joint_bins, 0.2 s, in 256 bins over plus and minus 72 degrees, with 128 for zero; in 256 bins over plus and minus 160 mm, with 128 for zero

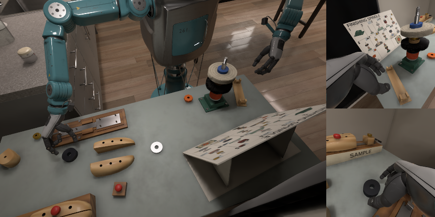R joints 47 101 -73 84 50 -20 111, 419 -722 50, 44 11 -89, 26 -97 0, 43, tips 15 7 124, 15 87 125, 6 43 74. L joints 100 66 -97 119 88 -38 35, 482 161 131, -20 -41 -89, -90 44 0, 33, tips 15 -23 124, 23 -71 125, 7 -71 125. Torso joints 210. Base. Camera 865 -467 661, -56 22 -80, 43 90 -5

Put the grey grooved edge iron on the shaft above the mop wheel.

127 121 130 120 129 128 124 114 128 128 128 128 128 128 128 128 128 128 128 128 128 128 128 128 89 128 128 128 128 128 128 128 128 128 128 128 128 128
